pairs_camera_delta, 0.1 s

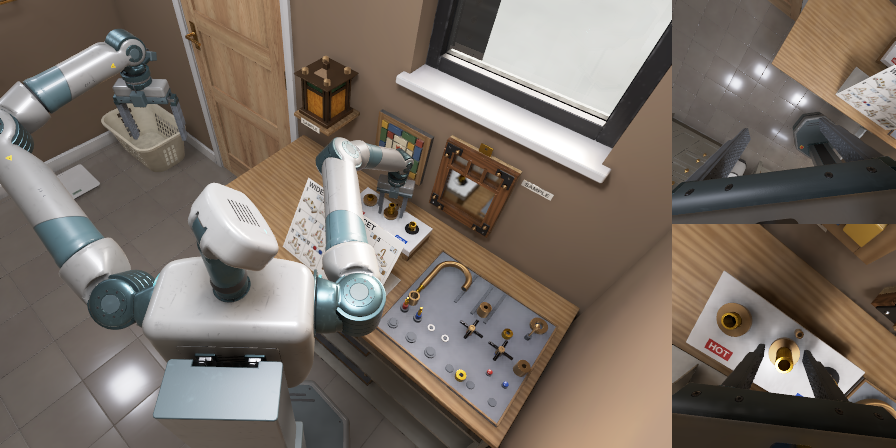R 211 -47 1574, -2 63 78, 96 22 -15, 70. L -508 -258 1179, -2 63 78, 100 3 1, 128. Base. Camera 1279, 2 -63 -78

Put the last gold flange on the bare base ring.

R: position x=+4 y=-19 z=-29 rotation rx=+0.3 ry=+0.1 rz=+0.5 | L: position x=+0 y=+0 z=+0 rotation rx=+0.1 ry=+0.0 rz=+0.0 | base forward=+0 left=+0 turn_left=+0.0
